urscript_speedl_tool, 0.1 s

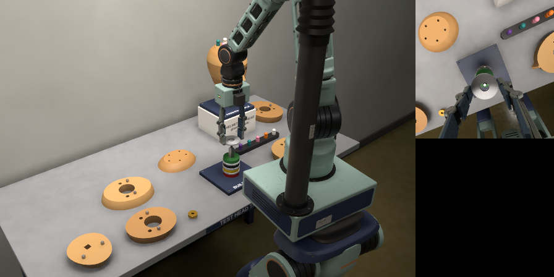R 69 685 1192, 0 100 0, 87 0 50, 58. Base. Camera 851, -1 50 86, 100 1 0

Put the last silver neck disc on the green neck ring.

speedl(in_tool([-0.001, 0.000, 0.072, 0.00, 0.00, 0.00]), a=5)
rq_move(164)
set_base([0.000, 0.000, 0.00])
